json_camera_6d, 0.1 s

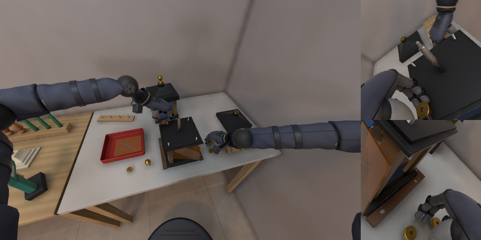R 164 144 634, 0 71 70, -46 -63 63, 37, tips 14 21 124, 24 73 125, 7 72 125, -10 40 66, -21 40 60. L -78 9 571, 0 71 70, -95 23 -23, 17, tips 15 -31 124, 24 -62 125, 6 -63 124, -10 -43 55, -22 -42 51. Base. Head 0 45. Camera 590, 0 -71 -70
{"right": {"position": [0.164, 0.144, 0.634], "rotation": [-0.890, 0.321, -0.323, -0.455, -0.626, 0.633], "gripper": 0.037, "thumb": [0.014, 0.021, 0.124], "index": [0.024, 0.073, 0.125], "middle": [0.007, 0.072, 0.125], "ring": [-0.010, 0.040, 0.066], "little": [-0.021, 0.040, 0.060]}, "left": {"position": [-0.078, 0.009, 0.571], "rotation": [0.323, 0.665, -0.673, -0.946, 0.229, -0.229], "gripper": 0.017, "thumb": [0.015, -0.031, 0.124], "index": [0.024, -0.062, 0.125], "middle": [0.006, -0.063, 0.124], "ring": [-0.010, -0.043, 0.055], "little": [-0.022, -0.042, 0.051]}, "base": [0.000, 0.000, 0.000], "head": [0.001, 0.782]}

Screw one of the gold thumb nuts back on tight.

{"right": {"position": [0.165, 0.144, 0.634], "rotation": [-0.890, 0.321, -0.323, -0.455, -0.626, 0.633], "gripper": 0.037, "thumb": [0.014, 0.021, 0.124], "index": [0.024, 0.073, 0.125], "middle": [0.007, 0.072, 0.125], "ring": [-0.010, 0.040, 0.066], "little": [-0.022, 0.040, 0.059]}, "left": {"position": [-0.077, 0.009, 0.572], "rotation": [-0.070, 0.701, -0.710, -0.998, -0.050, 0.049], "gripper": 0.002, "thumb": [0.016, -0.050, 0.117], "index": [0.022, -0.053, 0.121], "middle": [0.006, -0.054, 0.121], "ring": [-0.010, -0.043, 0.056], "little": [-0.021, -0.041, 0.051]}, "base": [0.000, 0.000, 0.000], "head": [0.002, 0.783]}
